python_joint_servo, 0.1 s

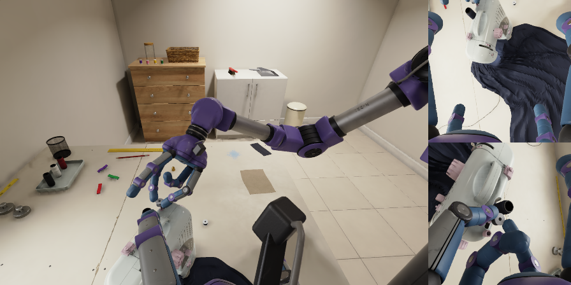R joints 28 26 88 -149 88 -154, 761 -306 262, 61 50 -61, 64 -76 2, 16, tips 0 -16 179, 109 0 179, 0 20 181, 26 0 113. L joints 63 -8 61 97 -145 98, 737 7 403, 2 -65 -76, -97 -20 15, 195, tips 0 110 179, 110 0 179, 0 -110 179, -110 0 179. Camera 737 91 675, -24 -81 -54, -96 28 1
right.servo_j([0.492, 0.448, 1.534, -2.595, 1.544, -2.695])
right.gripper.move(0.016)
right.move_thumb(0.000, -0.016, 0.179)
right.move_index(0.109, 0.000, 0.179)
right.move_middle(0.000, 0.020, 0.181)
right.move_ring(0.026, 0.000, 0.113)
left.servo_j([1.092, -0.132, 1.057, 1.698, -2.531, 1.703])
left.gripper.move(0.195)
left.move_thumb(0.000, 0.110, 0.179)
left.move_index(0.110, 0.000, 0.179)
left.move_middle(0.000, -0.110, 0.179)
left.move_ring(-0.110, 0.000, 0.179)

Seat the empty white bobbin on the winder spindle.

right.servo_j([0.490, 0.446, 1.531, -2.595, 1.542, -2.696])
right.gripper.move(0.001)
right.move_thumb(0.000, -0.014, 0.178)
right.move_middle(0.000, 0.015, 0.179)
right.move_ring(0.026, 0.000, 0.114)
left.servo_j([1.093, -0.132, 1.056, 1.697, -2.530, 1.702])
